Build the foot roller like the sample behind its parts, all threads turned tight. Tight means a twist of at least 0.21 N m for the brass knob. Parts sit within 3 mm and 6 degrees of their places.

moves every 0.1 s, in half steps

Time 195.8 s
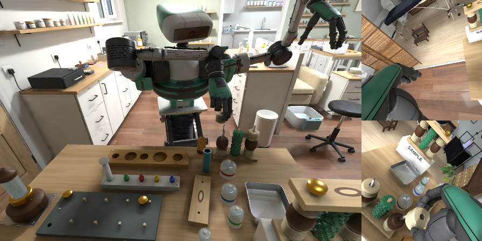C531 R535579397499600499513499401036t515522624i524572626m506573625r490543556l478542551e449525405 L623523423500600500456500590096t515512623i521394624m504394625r487393622l472396602e627542492

R513502488
R511502493
R505508495
R502516500
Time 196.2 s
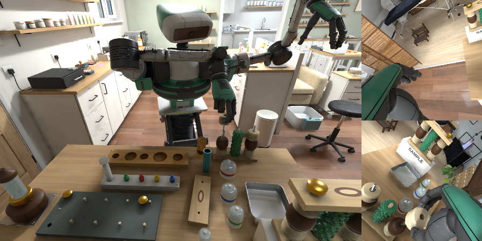C531 R538580395499600499513499401036t515522624i524572626m506573625r490543556l478542551e451526404 L623523423500600500456500590096t515512623i521394624m504394625r487393622l472396602e627542492

R500522500
R500524500
R500524500
R500522502e502502500
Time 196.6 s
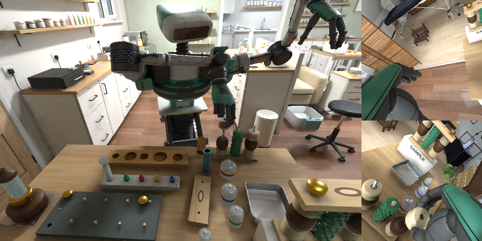C531 R538585395499600499513499401036t515522624i524572626m506573625r490543556l478542551e452528404 L623523423500600500456500590096t515512623i521394624m504394625r487393622l472396602e627542492

R500518502
R498512500
R500508500
R500508500
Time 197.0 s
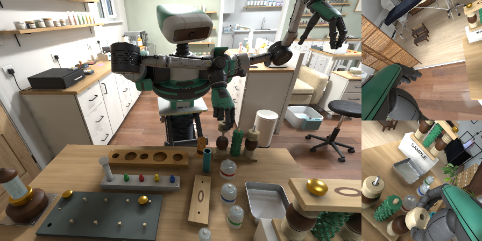C531 R538588395499600499513499401036t515522624i524572626m506573625r490543556l478542551e452528403 L623523423500600500456500590096t515512623i521394624m504394625r487393622l472396602e627543492

R500504500
hold
hold
R500514500
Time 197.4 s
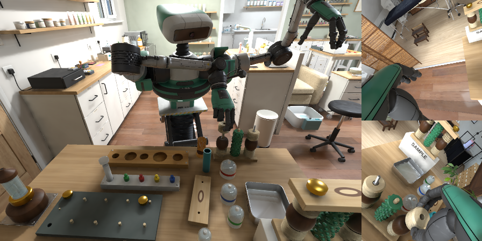C531 R538589395499600499513499401036t515522624i524572626m506573625r490543556l478542551e452528403 L623523423500600500456500590096t515512623i521394624m504394625r487393622l472396602e627543492

R500526500
R500532502
R498528502
R498522500t501525493i499486496
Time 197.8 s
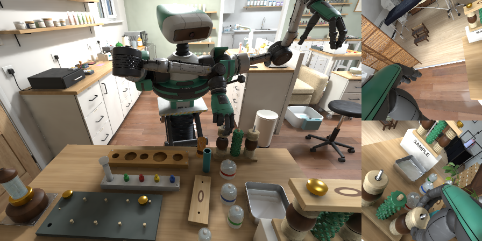C531 R538595395499600499513499401036t515522624i524572626m506573625r490543556l478542551e453531402 L623523423500600500456500590096t515512623i521394624m504394625r487393622l472396602e627543492

R500516500
hold
hold
hold
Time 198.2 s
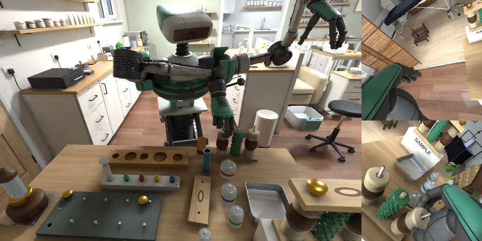C531 R538597395499600499513499401036t514522624i524572625m506573625r490543556l478542551e453532402 L623523423500600500456500590096t515512623i521394624m504394625r487393622l472396602e627543492

Rt501513497i499493498m500493498
Rt501500500i500500501m500499500
Rt500499500i500501500m500501500
Rt500499500i500501500m500502500
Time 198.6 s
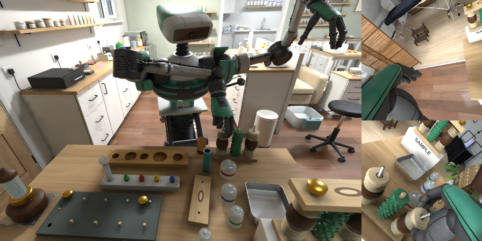C531 R538597395499600499513499401040t514520624i525573626m507575626r490543556l478542551e453532402 L623523423500600500456500590096t515512623i521394624m504394625r487393622l472396602e627543492

Rt500499500i500502500m500502500
Rt500498500i500503500m500502500
Rt500494500i500506500m500505500r500498503l500499503
Ri499504500r500497504
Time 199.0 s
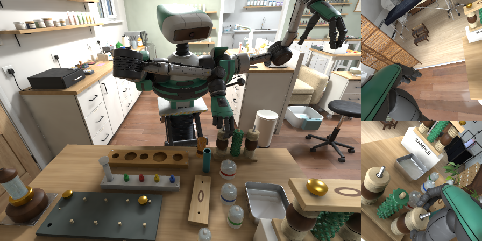C531 R538597395499600499513499401048t514516624i525578626m507579626r490542558l478541552e453532402 L623523423500600500456500590096t515512623i521394624m504394625r487393622l472396602e627543492

Rt501497500m500502500r500498506l501498506
Rl500499504
Rl500500503
Rr500500502l500500502
R500488500r500500502
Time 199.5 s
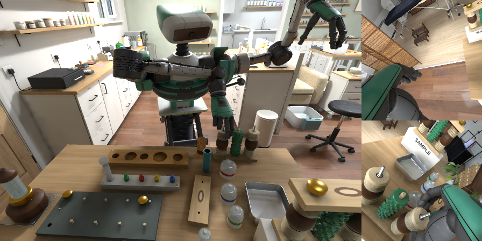C531 R538597395499600499513499401050t515514624i524579626m507580626r490540563l478540557e453532402 L623523423500600500456500590096t515512623i521394624m504394625r487393622l472396602e627543492

R498468502r500500502
R495446493r500500502l501500501e485474508
R487430477e477472509
R481438466500492500500l501500501e462482505
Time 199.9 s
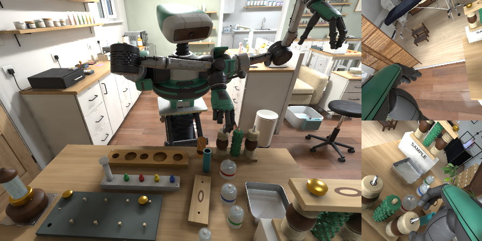C531 R537587394499600498513499401050t515514624i524579626m507580626r490540565l479539559e451528403 L623523423500600500456500590096t515512623i521394624m504394625r487393622l472396602e627542492

R479468464502478498500e447500499
R477500461503468496500
R473516451503464496500
R470524443504462498500
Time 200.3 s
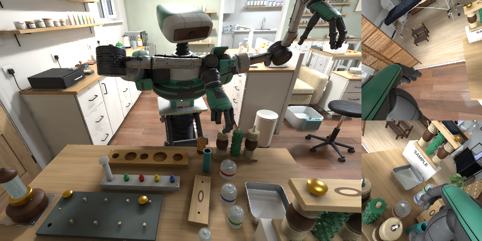C531 R532585385502600500532500405050t515514624i524579626m507580626r490540566l479539559e438531403 L623523423500600500456500590096t515512623i521394624m504394625r487393622l472396602e627542492

R466530438504460498500
R465532434503462496500
R463534434503462496500
R465534434504462498500
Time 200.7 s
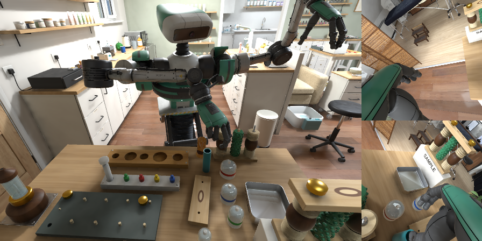C531 R525591373504600504557501418050t515514624i524579626m507580626r490540566l479539559e425540403 L623523423500600500456500590096t515512623i521394624m504394625r487393622l472396602e627542492

R465534434504462498500
R465532436503462496500
R464532436503460496500e484536500
R465534436504460498500e494536499
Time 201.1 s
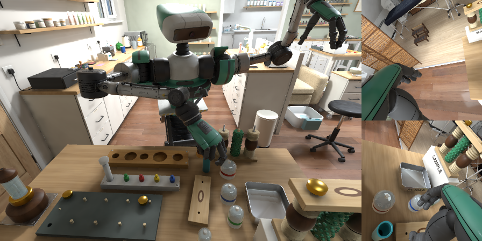C531 R518598360505600508577502436050t515514624i524579626m507580626r490540566l479539559e420548403 L623523423500600500456500590096t515512623i521394624m504394625r487393622l472396602e627543492

R465534436504462498500e509540493
R468534438503462496500e517542492
R466534440503462496500
R468530444504464498500
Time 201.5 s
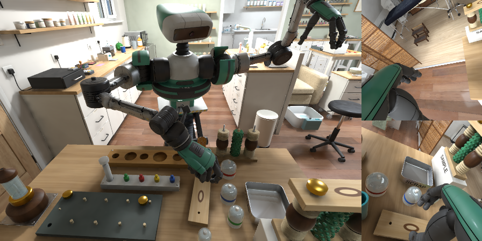C531 R511604347505599513591501459050t515514624i524579626m507580626r490540566l479539559e423556402 L623523423500600500456500590096t515512623i521394624m504394625r487393622l472396602e627542492

R473526451504468498500
R481520460502476498500
R484516470500482500500
R490508483500488500500
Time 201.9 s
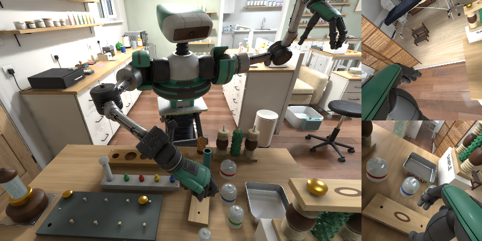C531 R507609338504599515597500476050t515514624i524579626m507580626r490540566l479539559e431561400 L623523423500600500456500590096t515512623i521394624m504394625r487393622l472396602e627542492

R495504493
hold
hold
hold
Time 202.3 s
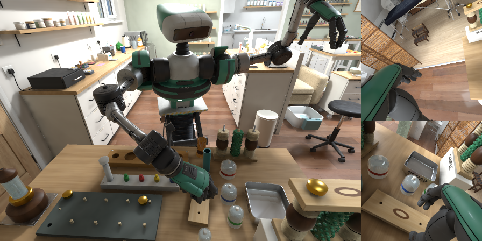C531 R506609337504599516598500479050t515514624i524579626m507580626r490540566l479539559e433562399 L623523423500600500456500590096t515512623i521394624m504394625r487393622l472396602e627542492

R504510499494500501500t500495500i500506500m500505500
R510522499486500502500t500490500i500510500m500510500
R512532498482500504500
R512534496480500505500
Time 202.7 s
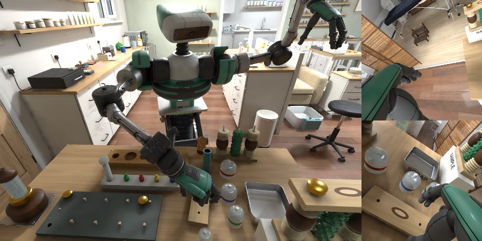C531 R508614336501600507598500479068t515505624i524588626m507589626r490540566l479539559e431563400 L623523423500600500456500590096t515512623i521394624m504394625r487393622l472396602e627542492

R510538499484500504500
R508538499490500501500
R504536499494500501500
R502532500e502508500
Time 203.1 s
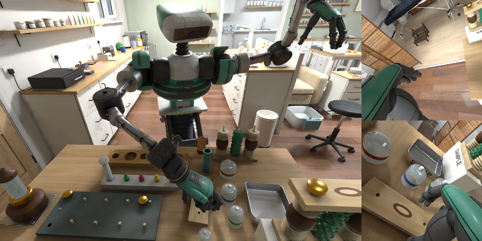C531 R509621336500600500598500479070t515504624i524589626m507590625r490540566l479539559e431566400 L623523423500600500456500590096t515512623i521394624m504394625r487393622l472396602e627542492

R500524500
R498518500
hold
hold
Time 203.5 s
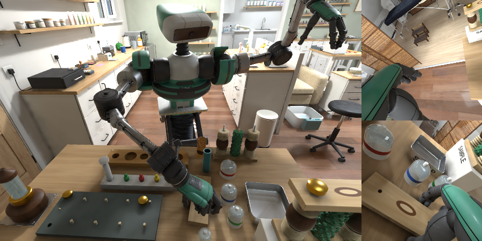C531 R509625336500600500598500479070t515504624i524589626m507590625r490540566l479539559e431567400 L623523423500600500456500590096t515512623i521394624m504394625r487393622l472396602e627542492

hold
Rt500503500i500499500m500497500
Rt500506500i500497500m500495500
hold
Rt500505500i500497500m500495500
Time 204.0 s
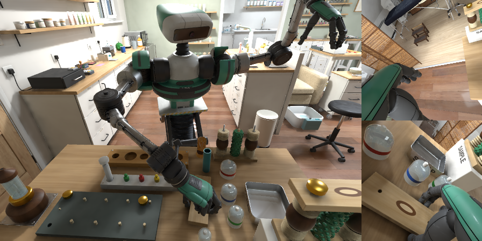C531 R509625336500600500598500479061t515510624i524586626m507585626r490540566l479539559e431567400 L623523423500600500456500590096t515512623i521394624m504394625r487393622l472396602e627542492

Rt500504500i500496500m500495500
Rt500504500m500495500
Rt500504500i500496500m500499500
Rt500499500i500496500
Ri500496500
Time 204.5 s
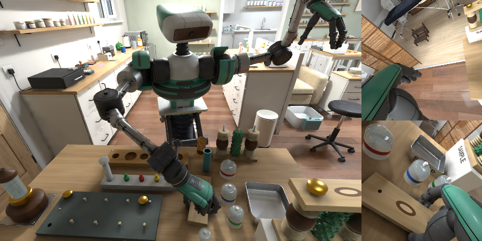C531 R509625336500600500598500479056t515511624i524582626m507583626r490540566l479539559e431567400 L623523423500600500456500590096t515512623i521394624m504394625r487393622l472396602e627542492

Rt501518498i499492499m499490498r500500499l500500499
Rt503538491i499484497m499481495r500500497l500500497
Rt505551482i498476495m499475492
R500496500r500500497
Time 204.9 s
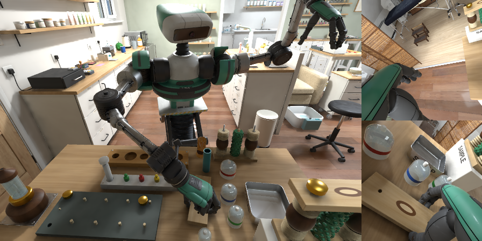C531 R509625336500600500598500479051t515514624i524581625m506581625r490540563l479539557e431567400 L623523423500600500456500590096t515512623i521394624m504394625r487393622l472396602e627542492

R500480500t505550480i498474494m499473491r500500497l501501498
R502458500l501501498
R502430502i498473494r500500497l500501498
R505410505
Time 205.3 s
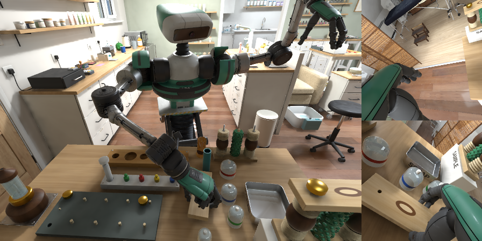C531 R509615336500600499598500479051t515514624i524581625m506581625r490540560l479541554e430564400 L623523423500600500456500590096t515512623i521394624m504394625r487393622l472396602e627542492

R514396516m500473491r500501497l500500498e494450499
R524398529502502500500e496446499
R528420533502514500500t504550481r500501498l500501498
R526450529500526500500
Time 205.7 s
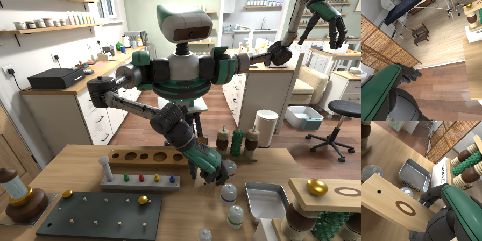C531 R514598341500600500596500473051t515514624i524580625m507581625r490541557l478541552e429554400 L623523423500600500456500590096t515512623i521394624m504394625r487393622l472396602e627542492

R523468525500534500500
R521476525500536500500r499501499l500500499
R524478529500538500500
R528478533500540498500
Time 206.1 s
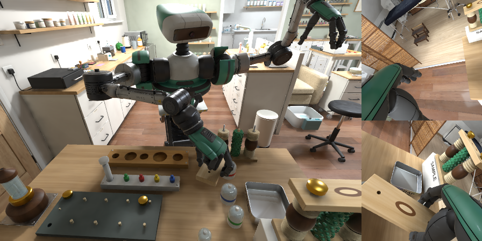C531 R518594346500600500588500452051t514514624i524580625m507581625r490542556l478542551e426548401 L623523423500600500456500590096t515512623i521394624m504394625r487393622l472396602e627542492

R533480538500540498500e508462503
R535482540500538500500e515458504
R538484543500538500500e523458503
R538484543500540498500
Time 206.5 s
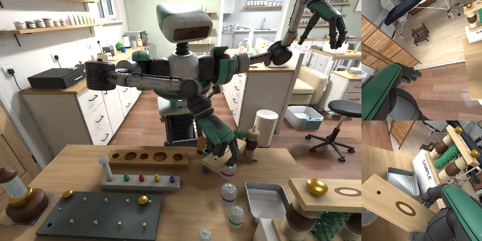C531 R526590355500600500569500427051t514514624i524580625m507581625r490542556l478541551e429540401 L623523423500600500456500590096t515512623i521394624m504394625r487393622l472396602e627542492

R538486545502540498500
R540482543502540500500
R538484545500540500500
R538484545500540500500t506550480r500501499
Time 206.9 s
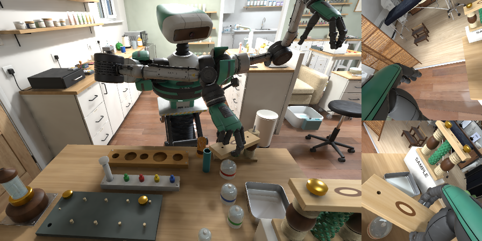C531 R534587364500600500546500411051t514514624i524580625m507581625r490542556l478541551e438534401 L623523423500600500456500590096t515512623i521394624m504394625r487393622l472396602e627542492

R538484545500538498500
R538484545500538498500e564470510
R538484545500538500500
R536484544500538500500
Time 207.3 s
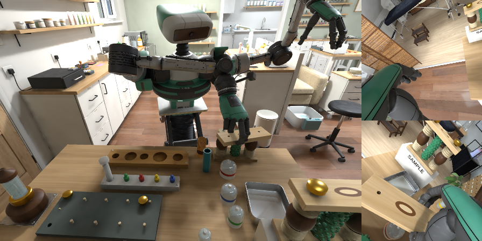C531 R542584373500600500520500402051t514514624i524580625m507581625r490543556l478541551e450529403 L623523423500600500456500590096t515512623i521394624m504394625r487393622l472396602e627543492

R533486540502534500500
R529488535502530500500
R526490529500526500500
R521490525500522500500
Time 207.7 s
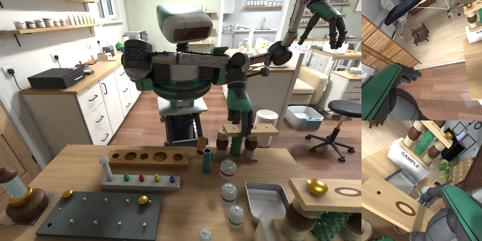C531 R547582378500600500501500400051t514514624i524580625m507581625r490543556l478541551e462527406 L623523423500600500456500590096t515512623i521394624m504394625r487393622l472396602e627543492

R515494520500516500500
R510494513500512498500
R505496505
hold
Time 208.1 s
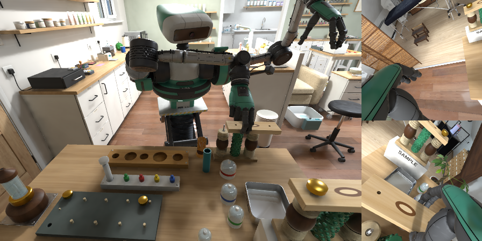C531 R550581381500600500492500400051t514514624i524580625m507581625r490543556l478541551e467526407 L623523423500600500456500590096t515512623i521394624m504394625r487393622l472396602e627543492

hold
R490500519500500498500
R481500539t507550480
R474498550498500496500
